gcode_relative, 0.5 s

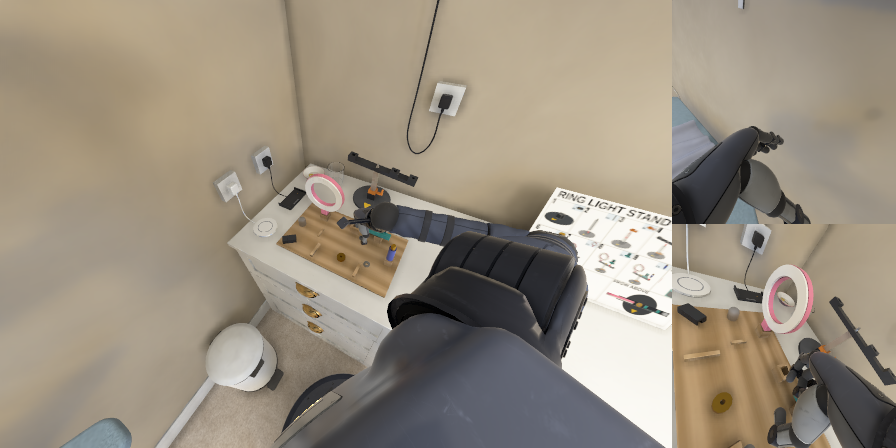R 403 -422 108, 3 3 -100, 86 -52 1, 23, tips 16 20 106, 17 73 107, 6 43 74, -10 40 66, -21 39 60. L 428 501 429, 76 -21 -61, -26 -96 0, 96, tips 15 12 123, 21 -106 124, 4 -106 125, -13 -107 122, -28 -104 102. Base. Head -42 49. Camera 108 -52 705, 48 -43 -76, -67 -74 0

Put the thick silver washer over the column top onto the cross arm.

T1 G91 G1 X-61.0 Y13.5 Z-41.5 A-1.5 B1.7 C7.4 S23.0
